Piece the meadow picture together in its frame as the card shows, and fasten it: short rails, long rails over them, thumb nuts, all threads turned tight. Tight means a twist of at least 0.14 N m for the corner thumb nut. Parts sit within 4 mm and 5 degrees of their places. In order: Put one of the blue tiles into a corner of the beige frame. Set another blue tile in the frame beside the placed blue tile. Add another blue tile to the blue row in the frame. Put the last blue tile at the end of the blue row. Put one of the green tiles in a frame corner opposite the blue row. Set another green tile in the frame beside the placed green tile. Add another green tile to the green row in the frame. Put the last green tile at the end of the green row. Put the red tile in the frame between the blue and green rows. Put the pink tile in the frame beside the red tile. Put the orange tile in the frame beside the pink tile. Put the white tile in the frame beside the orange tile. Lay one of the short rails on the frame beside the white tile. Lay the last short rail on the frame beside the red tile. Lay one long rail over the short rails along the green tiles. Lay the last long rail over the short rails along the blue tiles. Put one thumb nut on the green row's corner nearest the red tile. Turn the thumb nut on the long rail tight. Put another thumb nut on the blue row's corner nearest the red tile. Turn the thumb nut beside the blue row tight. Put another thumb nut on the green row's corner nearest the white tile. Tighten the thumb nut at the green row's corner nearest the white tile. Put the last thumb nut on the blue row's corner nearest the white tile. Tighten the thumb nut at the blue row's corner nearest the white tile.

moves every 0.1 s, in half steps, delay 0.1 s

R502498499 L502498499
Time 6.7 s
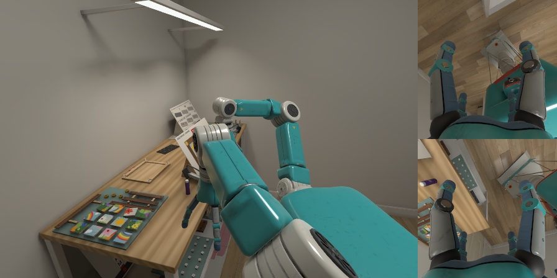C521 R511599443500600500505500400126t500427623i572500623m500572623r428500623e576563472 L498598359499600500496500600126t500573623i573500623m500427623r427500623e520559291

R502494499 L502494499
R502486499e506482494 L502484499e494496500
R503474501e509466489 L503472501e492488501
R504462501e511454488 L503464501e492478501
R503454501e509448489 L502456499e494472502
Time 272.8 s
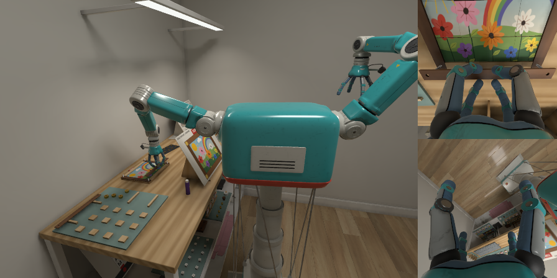C521 R672550514500600500402500517126t500427623i572500623m500572623r428500623e676507442 L417652546501600500457501590026t500520622i521500623m500480622r480500622e424544498

hold
hold
hold
hold
hold
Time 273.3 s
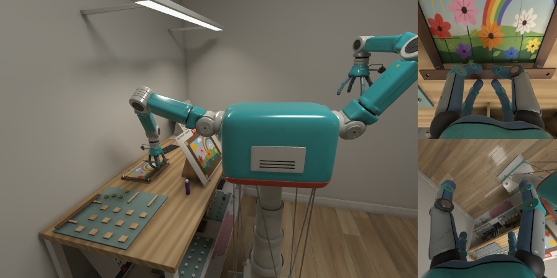C521 R672550514500600500402500517126t500427623i572500623m500572623r428500623e676507442 L417653547501600500457501590026t500520622i521500623m500480622r480500622e423545498

L501502502501500502500
L503506503
L504510502
L500510500
L499510498
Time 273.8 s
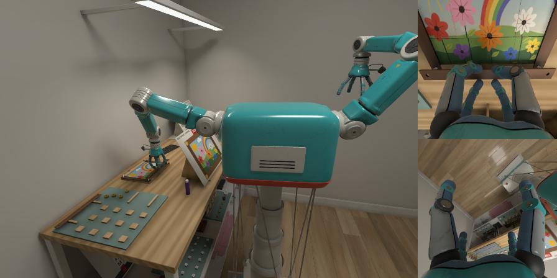C521 R672550514500600500402500517126t500427623i572500623m500572623r428500623e676507442 L418654547501600501457500590026t500520622i521500623m500480622r480500622e423547499

L499508498
L502510499
L502512499
L500510500
L499508498
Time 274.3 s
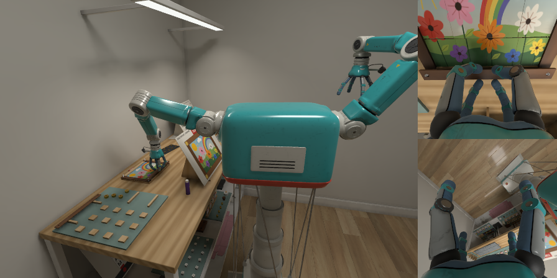C521 R672550514500600500402500517126t500427623i572500623m500572623r428500623e676507442 L418658547501600501457500590026t500520622i521500623m500480622r480500622e422550499

L500506500
hold
L500498500
hold
hold
Lt500495498i490500496m500509497r508500497
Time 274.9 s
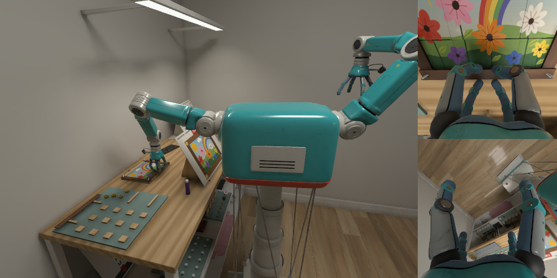C521 R672550514500600500402500517126t500427623i572500623m500572623r428500623e676507442 L418659547501600501457500590026t500520622i521500623m500480622r480500622e422551499

Lt500500499i496500498m500503499r502500499
Lt500505500i503500499m500496500r496500500
Lt500507501i505500500m500494501r493500501
Lt500507501i506500500m500493501r492500501
Lt500504501r495500501
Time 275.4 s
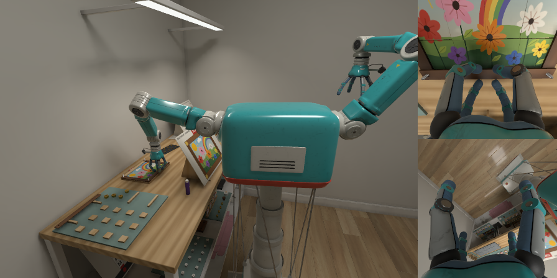C521 R672550514500600500402500517126t500427623i572500623m500572623r428500623e676507442 L418659547501600501457500590032t500523622i522500622m500478623r478500622e422551499

Lt500501500i502500500m500498500
hold
hold
L499500498
L500504500
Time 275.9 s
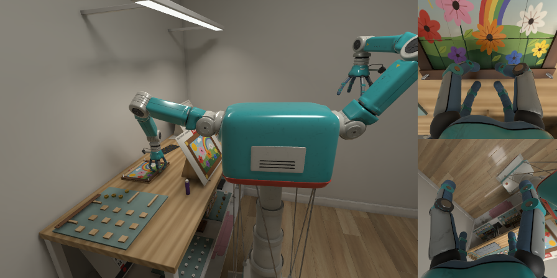C521 R672550514500600500402500517126t500427623i572500623m500572623r428500623e676507442 L418659547501600501457500590039t500527623i527500623m500474623r474500623e422551499

L503504497
L506500498
L509496495
L512496495
L516498494
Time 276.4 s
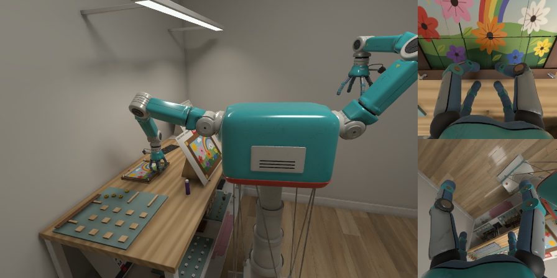C521 R672550514500600500402500517126t500427623i572500623m500572623r428500623e676507442 L419660547500600501457500590040t500527623i527500623m500474623r474500623e422551499

L516500494t500499500
L518500493
L516498494
L516498494i499500501
L513498494t500499500
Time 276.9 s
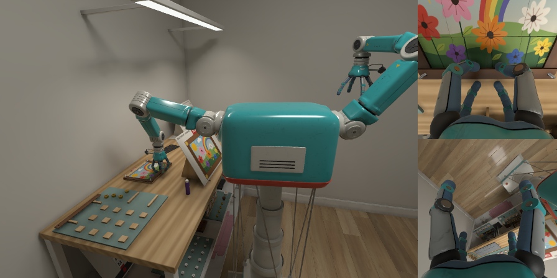C521 R672550514500600500402500517126t500427623i572500623m500572623r428500623e676507442 L423660545500600501457500590040t500527623i527500623m500474623r474500623e422550499

L509498495
L506500498
L504500499t500498500
hold
L502498499i498500499
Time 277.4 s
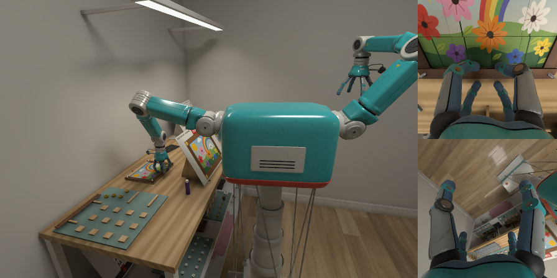C521 R672550514500600500402500517126t500427623i572500623m500572623r428500623e676507442 L425660545500600501457500590039t500527623i527500624m500474623r474500623e422550499

hold
hold
L502482499
L502462499
L497438500
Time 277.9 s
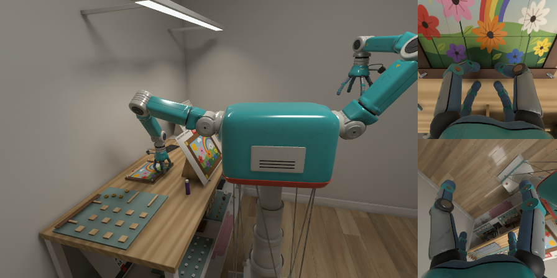C521 R672550515500600500402500517126t500427623i572500623m500572623r428500623e676507442 L425659544501600500457500590039t500526623i526500623m500474623r474500623e422549499

L496422498t500501500i501500500
L489414493
L483416486
L475438480
L469464476499500498500
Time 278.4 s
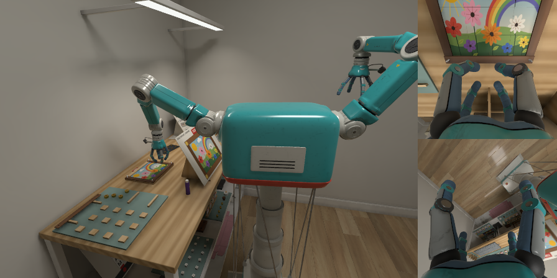C521 R673550515500600500402500517126t500427623i572500623m500572623r428500623e676507442 L423639543500600501457499590039t500526623i526500623m500474623r474500623e430531496

L476484484
hold
hold
hold
hold
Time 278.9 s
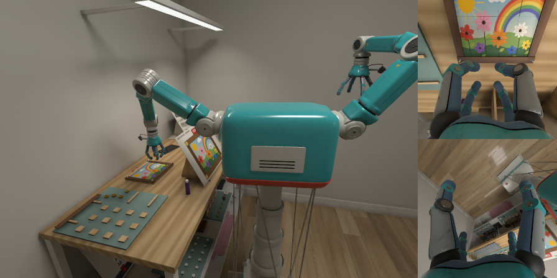C521 R673550514500600500402500517126t500427623i572500623m500572623r428500623e676507442 L419635540501600500457500590039t500526623i527500623m500474623r474500623e432527493

B499500499
B491500494
B477500483
B463501470
L498496489 B453501462
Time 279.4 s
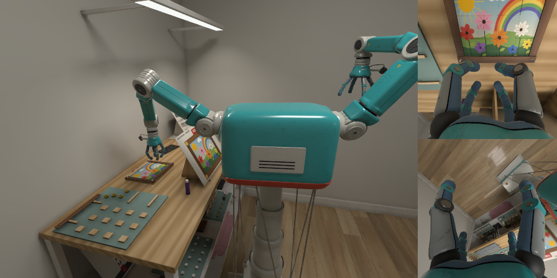C521 R673550510500600500402500519126t500427623i572500623m500572623r428500623e674507436 L419635539501600500459501591039t500526623i527500623m500474623r474500623e431527491

R499496490 B448500457
L501498501 B449500455
B455500456
B466500465
B481500476
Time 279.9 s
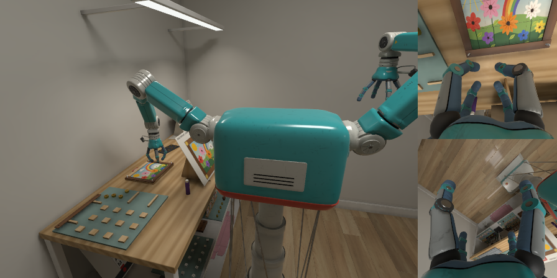C521 R671550470500600501405500531126t500427623i572500623m500572623r428500623e664507398 L423635529501600500470500595039t500526623i527500623m500474623r474500623e429527482

R499498507 B492500492
L502498507 B492501516
B486501538
R495494490 B482501554
R495494487 L495496487 B479503563
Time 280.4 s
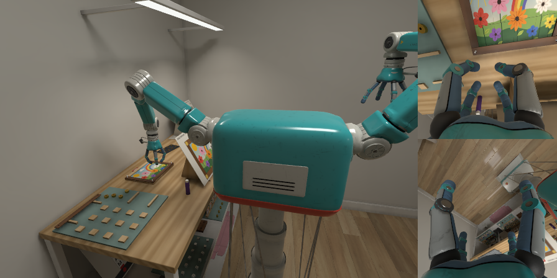C521 R669550465500600500404500530126t500427623i572500623m500572623r428500623e663507391 L420635521501600499469501595039t500526623i527500623m500474623r474500623e427527472

B479504569
R498500510 B480502570
B484502561
B488504544
B494505526
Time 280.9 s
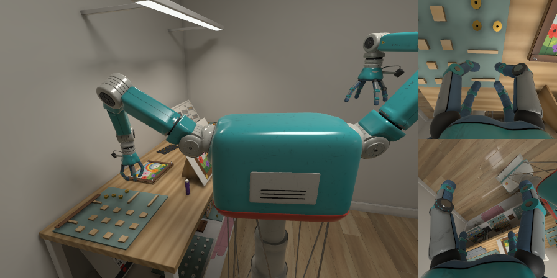C521 R657550474500600500401500511126t500427623i572500623m500572623r428500623e666506403 L402635482501600500451500587039t500526623i527500623m500474623r474500623e419527437

L499500506
R502500503 L502500506
R505498497
hold
hold
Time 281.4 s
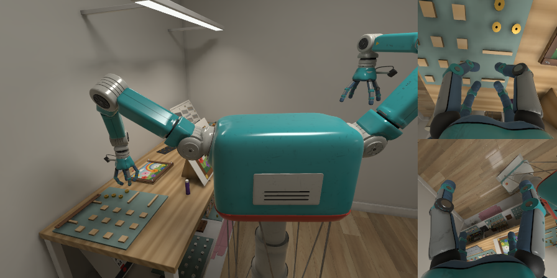C521 R655550478500600500400500506126t500427623i572500623m500572623r428500623e666507406 L400635474501600500447500585039t500526623i527500623m500474623r474500623e418527430

hold
hold
hold
hold
L493498497 B500500500
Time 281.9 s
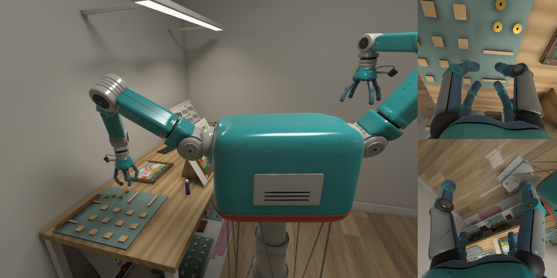C521 R655550478500600500400500506126t500427623i572500623m500572623r428500623e666507406 L400635474501600500447500585039t500526623i527500623m500474623r474500623e418527429

L486498497
L481498496
L478498496500496500500
L472498495500482500500
L468498492500468500500
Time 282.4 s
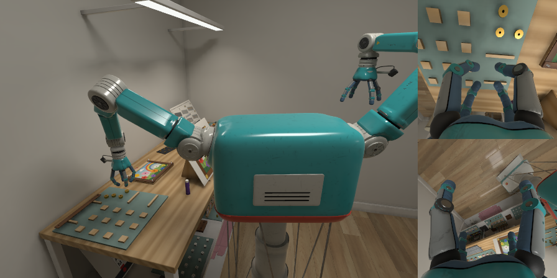C521 R655550477500600500400500506126t500427623i572500623m500572623r428500623e666507406 L396635473501600500446500584039t500526623i527500623m500474623r474500623e417528429

L463498491500456500500
L458498492500448500500
L456498491498442501500
L453498491498436501500
L453498491500432500500
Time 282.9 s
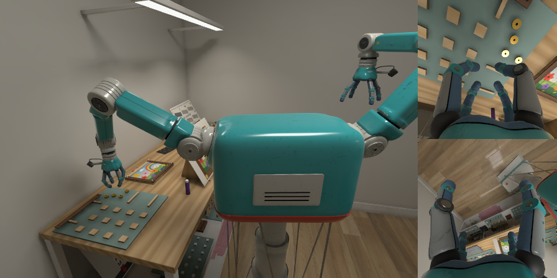C521 R654550478500600500400500506126t500427623i572500623m500572623r428500623e666507406 L385635471501600500417501555039t500526623i527500623m500474623r474500623e416530430

L453498491500428500500
L450498490499422503500
L451498492499418503500
L453498491500416500500
L452498489500414500500
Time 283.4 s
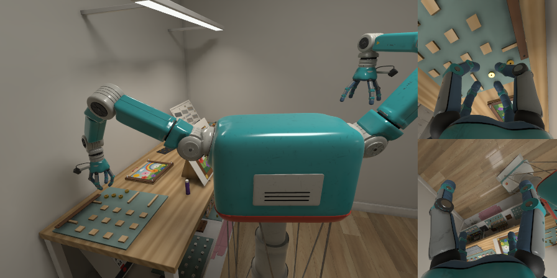C521 R655550478500600500400500506126t500427623i572500623m500572623r428500623e666507406 L372635469500600500401500488039t500526623i527500623m500474623r474500623e414535432

L452498489498414501500
L451498492498416501500
L451498492499416503500
L452500489499418503500
L453504491501420502500
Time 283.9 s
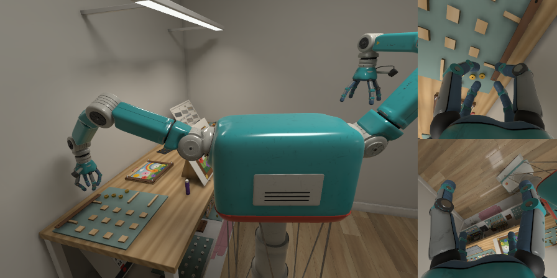C521 R655550478500600500400500506126t500427623i572500623m500572623r428500623e666507406 L359635466500600500440500420039t500526623i527500623m500474623r474500623e410543433

L453508491500422500500
L453512491500426500500
L456516491500432500500
L464520493501438502500
L471524493499444503500
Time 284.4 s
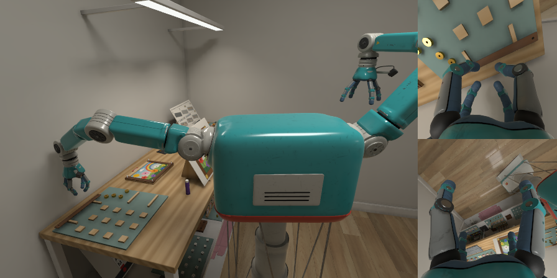C521 R654550478500600500400500506126t500427623i572500623m500572623r428500623e666507406 L346638464501600500506500400039t500526623i527500623m500474623r474500623e406557433

L477526494498452501500
L486528497500460500500
L492526498500476500500
L496522498498488501500
L500518500
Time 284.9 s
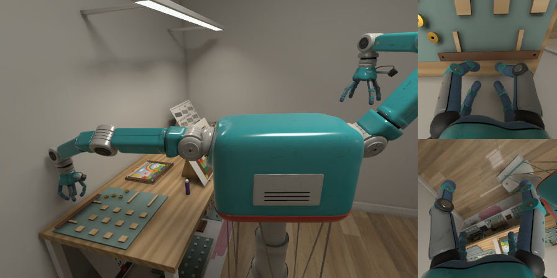C521 R654550478500600500400500506126t500427623i572500623m500572623r428500623e666507406 L341646463500600500545500410039t500526623i527500623m500474623r474500623e405571436

L500512500
hold
L499500498
hold
L500498500
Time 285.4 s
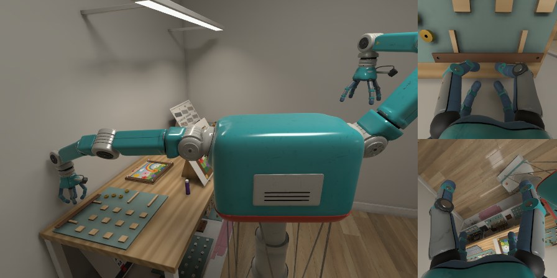C521 R654550478500600500400500506126t500427623i572500623m500572623r428500623e666507406 L341649463500600499546500411039t500526623i527500623m500474623r474500623e405574436

hold
hold
hold
L509510496
L517524493
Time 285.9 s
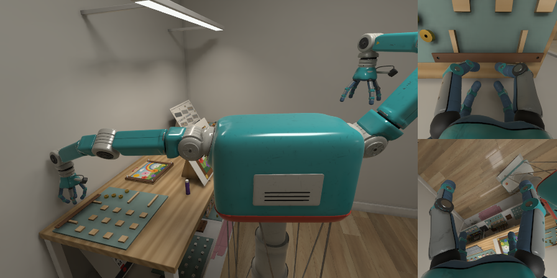C521 R655550478500600500400500506126t500427623i572500623m500572623r428500623e666507406 L341649463500600500546500411039t500526623i527500623m500474623r474500623e405574437

L518532490
L516538492
L509534496
L503524498
L502512499
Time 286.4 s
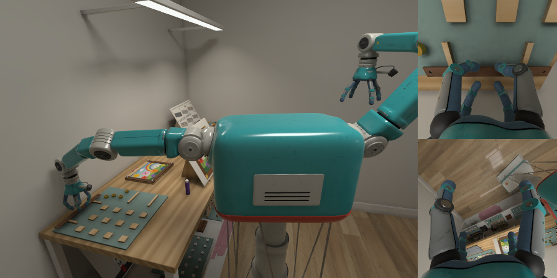C521 R654550478500600500400500506126t500427623i572500623m500572623r428500623e666507406 L345658461500600499546499411039t500526623i527500623m500474623r474500623e404574434

hold
hold
hold
Lt500491500i492500500m500508500r509500500
Lt500497499i497500499m500503499r503500499
Lt500493498i491500497m500509497r509500497
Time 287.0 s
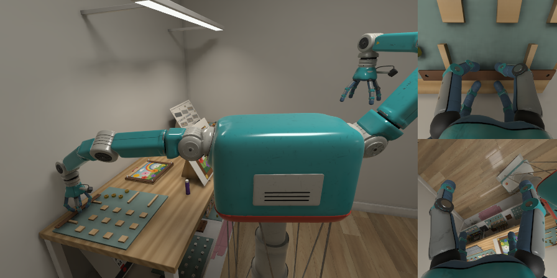C521 R654550478500600500400500506126t500427623i572500623m500572623r428500623e666507406 L345659461500600500546500411037t500525623i526500623m500475623r474500623e405575434

Lt500499500i495500500m500501500r501500500
Lt500501501i497500501m500499501r499500501
Lt500501500i499500500m500501500r501500500
Lt500496498i495500497m500506497r506500497
Lt500497498i498500498m500504498r504500498
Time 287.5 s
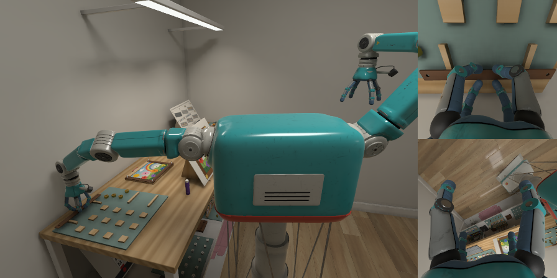C521 R655550478500600500400500506126t500427623i572500623m500572623r428500623e666507406 L345659461500600500546500411030t500522623i520500623m500478623r478500623e405575434

Lt500497499i496500498m500505498r504500498
Lr504500498
hold
Li495500498m500506498r505500498
Lt500497499
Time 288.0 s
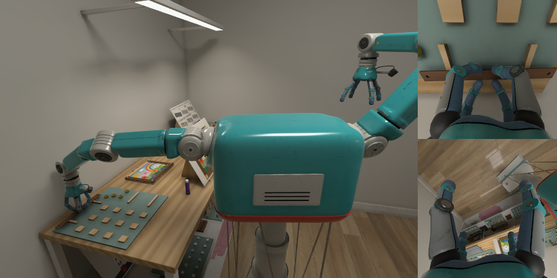C521 R655550478500600500400500506126t500427623i572500623m500572623r428500623e666507406 L345659461500600500546500411027t500520622i521500622m500479622r480500622e405575434

L500486500
L500466500
L503436505i494500498r506500498
L512412511m500507498
L527406525
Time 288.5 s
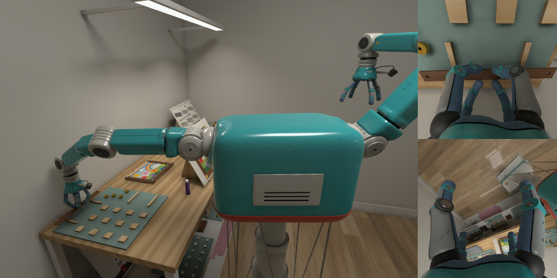C521 R654550478500600500400500506126t500427623i572500623m500572623r428500623e666507406 L345653462500600500546500411027t500519622i521500622m500479622r480500622e404568433

L547420548i494500497m500507497
L556446559t500496498i493500497
L555472557r507500497
L538490539m500508497
L517496518
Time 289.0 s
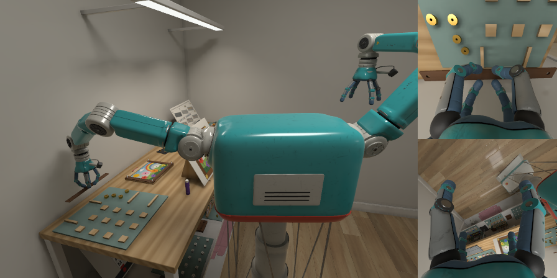C521 R655550478500600500400500506126t500427623i572500623m500572623r428500623e666507406 L357635473500600500546500411027t500519622i521500622m500479622r480500622e408549433

hold
hold
hold
B504500496
B516500486
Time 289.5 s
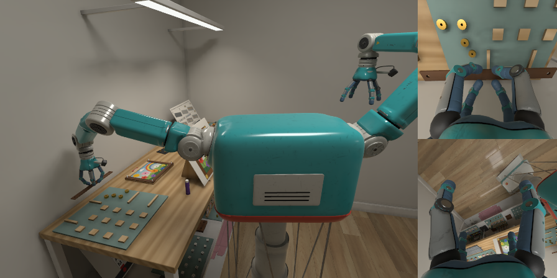C521 R655550478500600500400500506126t500427623i572500623m500572623r428500623e666507406 L359635476500600500546500411027t500520622i521500622m500479623r480500622e408549433

B531499471
L503500515 B543499458
R505502514 B549499453
R500498500 B548500450
B541499458
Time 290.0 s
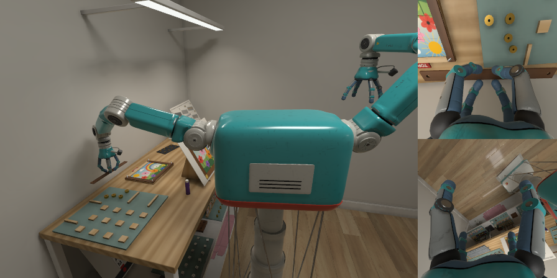C521 R663550486500600500401500515126t500427623i572500623m500572623r428500623e667507413 L368635512500600500538500407027t500520622i521500622m500479623r480500622e412549464

B529497473
L502494496 B514497488
R499498496 L497496491
L494496486503500500500
R497496494
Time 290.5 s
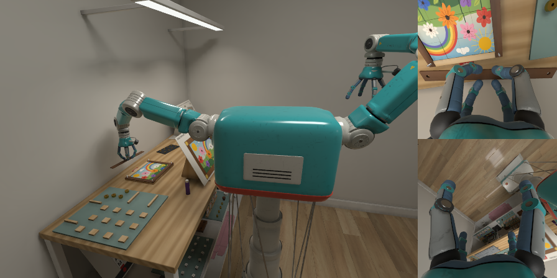C521 R668550488500600500403500524126t500427623i572500623m500572623r428500623e666507415 L377635541500600499529499404027t500520622i521500622m500479623r480500622e417549490

hold
hold
hold
hold
hold
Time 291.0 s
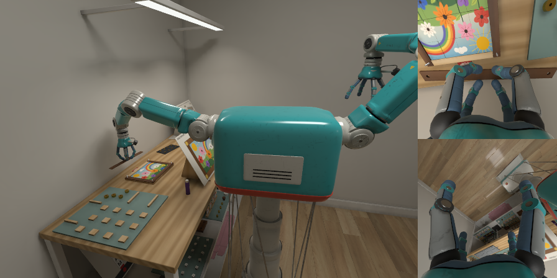C521 R668550489500600500403500524126t500427623i572500623m500572623r428500623e666507416 L377635540500600500530500404027t500520622i521500622m500479623r480500622e417548489

hold
L501498501 B500500500
L503498497
L503498494
L504498496
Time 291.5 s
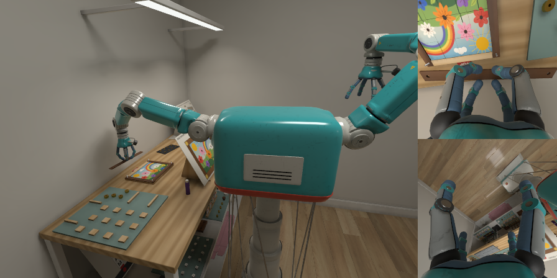C521 R668550488500600500403500524126t500427623i572500623m500572623r428500623e666507416 L377635539500600500529500404027t500520622i521500622m500479623r480500622e417548489

hold
L503498497
L504496496
L506496494
L507498496
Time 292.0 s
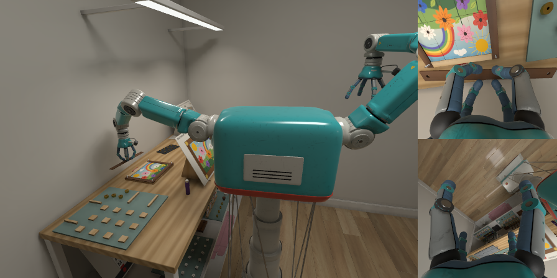C521 R668550488500600500403500524126t500427623i572500623m500572623r428500623e666507416 L378635538500600500529500404027t500520622i521500622m500479623r480500622e418547489

L506498497
L504498496
L506498494500502500500
L509498494500510500500
L507498496500522500500
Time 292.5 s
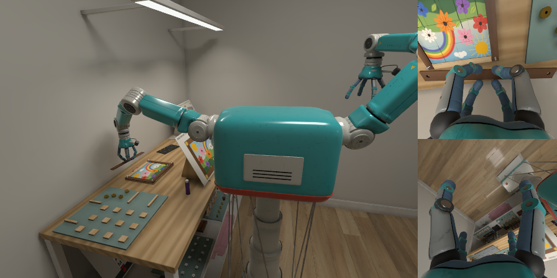C521 R668550488500600500403500524126t500427623i572500623m500572623r428500623e666507416 L379635537500600500529500404027t500520622i521500622m500479623r480500622e418545488

L509498497500536500500
L510498496500548500500
L510498496500558500500
L510500496499564499500
L509500497499570499500
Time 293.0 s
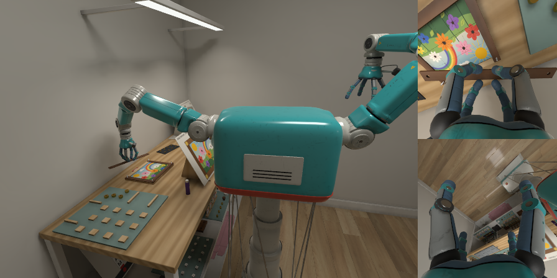C521 R668550488500600500403500524126t500427623i572500623m500572623r428500623e666507416 L382635536499600500493500400027t500520622i521500622m500479623r480500622e419542488

L509500497499576499500
L510500499501580499500
L511502500501584499500
L511504503500586500500
L510504504500590500500
